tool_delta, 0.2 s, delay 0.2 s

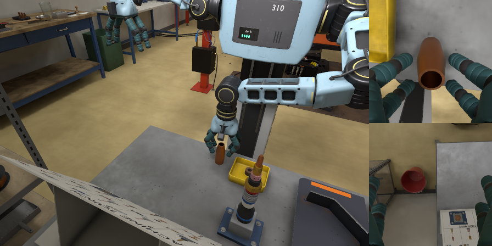R -185 207 725, 0 100 0, 88 0 -48, 112, tips 19 -66 131, 19 66 131, -19 66 131, -19 -66 131. L 125 507 546, 0 100 0, -95 0 31, 40, tips 19 28 131, 19 -28 131, -19 -28 131, -19 28 131. Base. Camera 554, 0 59 81, 100 0 0

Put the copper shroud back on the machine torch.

R500500500t500500500i500500500m500500500r500500500 L501500501500500500488t500492500i500509500m500509500r500491500 B500500500
